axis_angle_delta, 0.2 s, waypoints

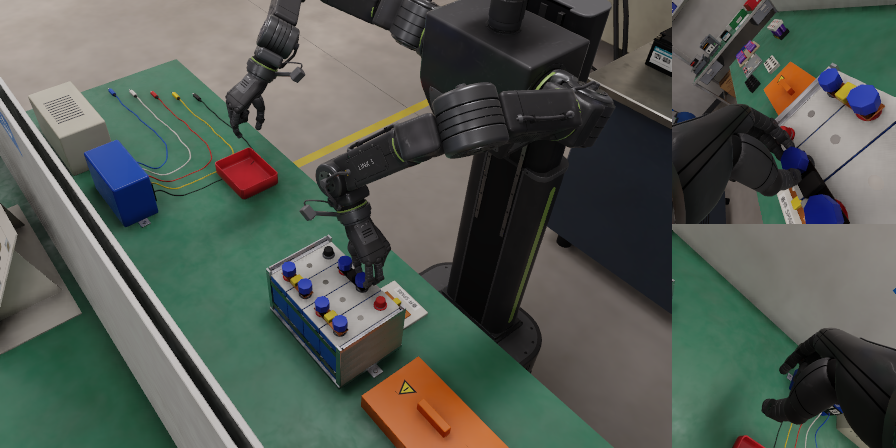R 465 -286 269, 0 0 -100, 100 1 0, 21, tips 13 16 105, 13 62 105, 5 36 62, -8 34 56, -18 33 50. L 458 102 154, 0 0 -100, -5 -100 0, 18, tips 11 -24 104, 20 -56 105, 4 -53 105, -8 -36 47, -18 -35 42. Base. Camera 959 684 1055, -42 -57 -71, -80 60 0

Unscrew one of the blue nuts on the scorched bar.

right position: 0.0 -0.1 0.0; rotation: 0.02 0.10 -0.99 0.5; thumb: 0.0 0.0 0.0; index: 0.0 0.0 0.0; middle: 0.0 0.0 -0.1; ring: 0.0 0.0 0.0; little: 0.0 0.0 0.0
left position: 0.2 0.0 0.1; rotation: 0.43 -0.33 -0.84 0.6; gripper: 0.3; thumb: 0.7 -1.7 -0.5; index: -0.1 1.1 -0.3; middle: 0.0 0.7 -0.3; ring: 0.0 0.1 0.0; little: 0.0 0.0 0.0
base: 0.0 0.0 0.0
